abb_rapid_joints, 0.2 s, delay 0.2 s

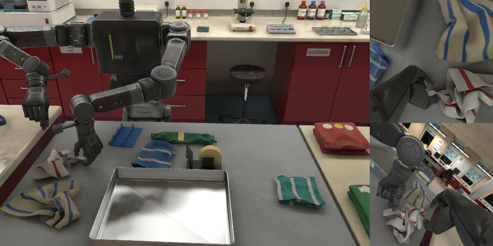R joints 103 70 -111 128 34 -44 69, 478 -229 958, 30 9 -95, 91 26 31, 21, tips 15 21 124, 15 72 125, 6 43 74, -10 40 66, -22 39 59. L joints 77 -4 -84 57 75 -86 118, 496 -119 828, -34 -54 -77, -41 -65 64, 14, tips 15 -27 124, 15 -68 125, 6 -44 74, -10 -40 66, -21 -39 60. Torso joints 278. Base. Camera 1402 302 1520, -86 -4 -51, -4 100 0
T_ROB_R: MoveAbsJ [103.2,70.4,-111.3,128.3,34.0,-44.5,68.7], vmax, fine, tool0;
T_ROB_R: g_MoveTo 21.4;
T_ROB_R: Set_thumb [15.3,21.2,124.1];
T_ROB_R: Set_index [15.4,71.9,125.2];
T_ROB_R: Set_middle [6.5,43.3,73.5];
T_ROB_R: Set_ring [-9.8,40.1,65.6];
T_ROB_R: Set_little [-21.6,39.2,59.1];
T_ROB_L: MoveAbsJ [76.6,-3.9,-83.6,56.7,74.7,-85.6,118.1], vmax, fine, tool0;
T_ROB_L: g_MoveTo 14.3;
T_ROB_L: Set_thumb [15.2,-26.6,124.4];
T_ROB_L: Set_index [15.0,-68.0,125.1];
T_ROB_L: Set_middle [6.3,-43.8,74.1];
T_ROB_L: Set_ring [-9.6,-40.1,65.7];
T_ROB_L: Set_little [-20.9,-39.4,59.7];
Set_torso [278.1];
Set_base [0.0,0.0,0.0];

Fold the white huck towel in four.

T_ROB_R: MoveAbsJ [98.7,68.2,-111.1,123.9,28.3,-37.2,69.5], vmax, fine, tool0;
T_ROB_R: g_MoveTo 19.6;
T_ROB_R: Set_thumb [15.4,22.5,124.8];
T_ROB_R: Set_index [14.5,70.2,125.0];
T_ROB_R: Set_middle [6.3,43.2,73.9];
T_ROB_R: Set_ring [-10.0,40.1,66.1];
T_ROB_R: Set_little [-21.4,39.2,59.8];
T_ROB_L: MoveAbsJ [76.4,-5.1,-83.6,56.0,74.3,-85.6,118.7], vmax, fine, tool0;
T_ROB_L: g_MoveTo 14.7;
T_ROB_L: Set_thumb [15.1,-26.4,124.5];
T_ROB_L: Set_index [14.6,-68.1,125.0];
T_ROB_L: Set_middle [6.3,-43.4,74.7];
T_ROB_L: Set_ring [-9.7,-40.1,65.4];
T_ROB_L: Set_little [-20.7,-39.4,59.9];
Set_base [-0.2,-0.1,0.0];
